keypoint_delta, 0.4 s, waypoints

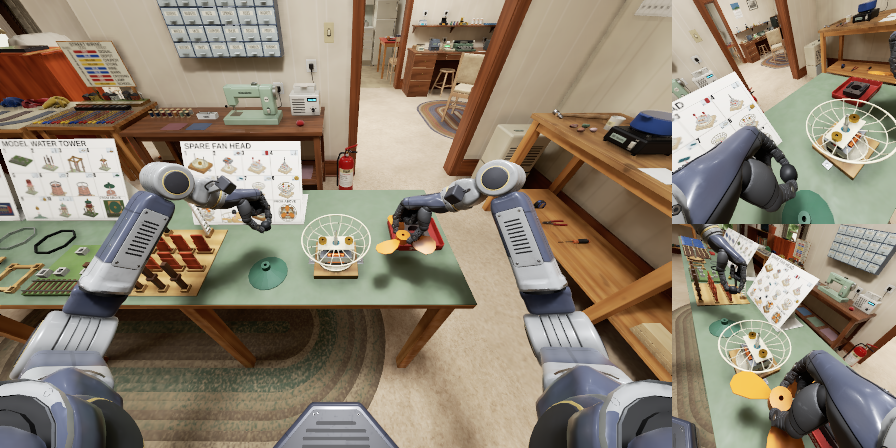R 171 428 394, -26 94 -21, -62 0 78, 18, tips 15 23 124, 15 66 125, 7 44 63, -10 42 56, -22 42 51. L -193 422 427, 32 94 -11, -35 0 -94, 10, tips 16 -28 124, 15 -62 125, 7 -45 63, -10 -42 57, -22 -42 52. Base. Head 0 45. Camera 609, 0 71 71, 100 1 0

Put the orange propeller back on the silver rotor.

R406493526490499512509499488t501517496i503484495m500500500r500500500l501499501 L497498493504499506497500487t501490498i501511496m500500500r500499499l500500499 B500500500 E499500
